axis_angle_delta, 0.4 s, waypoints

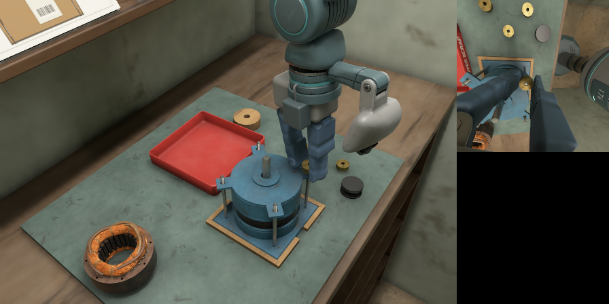R 427 -259 121, -11 7 -99, -81 58 13, 23. Camera 412 180 545, 25 -70 -66, -96 -28 -6

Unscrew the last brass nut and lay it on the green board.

position: -0.2 -0.9 0.0; rotation: 0.00 0.01 1.00 54.3; gripper: 0.0
